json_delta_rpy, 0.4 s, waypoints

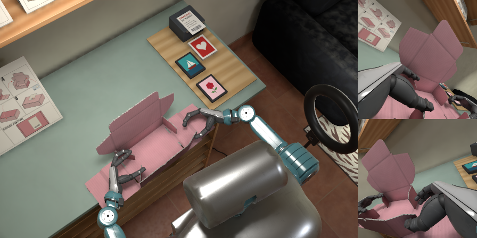R 424 -175 872, -6 93 -36, 100 6 0, 53, tips 15 12 124, 21 80 125, 4 80 126. L 435 79 894, 6 -98 -17, -100 -6 -6, 72, tips 19 -6 127, 21 -88 129, 11 -98 125. Base. Camera 10 235 2191, 33 -27 -90, -60 -80 3

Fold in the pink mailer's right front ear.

{"right": {"position": {"x": 33.7, "y": 44.0, "z": 2.5}, "rotation": {"roll": -15.7, "pitch": -0.7, "yaw": -0.2}, "grip": 0.54, "thumb": {"thumb_x": -0.2, "thumb_y": 1.5, "thumb_z": 0.1}, "index": {"index_x": 0.0, "index_y": 0.2, "index_z": 0.0}, "middle": {"middle_x": 0.0, "middle_y": -0.1, "middle_z": 0.0}}, "left": {"position": {"x": -0.2, "y": 0.7, "z": -9.7}, "rotation": {"roll": 0.0, "pitch": 1.9, "yaw": -0.1}, "thumb": {"thumb_x": -4.2, "thumb_y": 1.7, "thumb_z": -0.7}, "index": {"index_x": 0.5, "index_y": -5.3, "index_z": -1.7}, "middle": {"middle_x": -6.5, "middle_y": 1.9, "middle_z": 0.4}}}
